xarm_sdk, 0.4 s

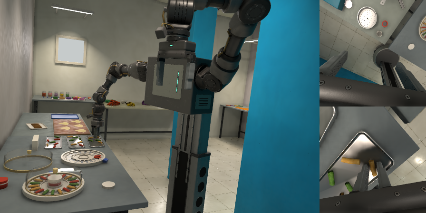R 144 -684 19, 0 0 -100, -80 -60 0, 19. L 488 403 486, 0 0 -100, 0 -100 0, 110. Base. Camera 1010 930 509, -67 -74 -13, -75 66 9
right.set_servo_cartesian([144.0, -683.6, 18.8, -179.8, 0.0, -53.0])
right.set_gripper_position(151)
left.set_servo_cartesian([488.1, 403.4, 486.1, 180.0, 0.0, -0.1])
left.set_gripper_position(850)
base.move(0.0, 0.0, 0.0)

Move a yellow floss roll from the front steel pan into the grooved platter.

right.set_servo_cartesian([144.1, -683.8, 18.5, -179.8, 0.0, -52.9])
right.set_gripper_position(91)
left.set_servo_cartesian([488.3, 403.4, 486.0, 180.0, 0.0, -0.1])
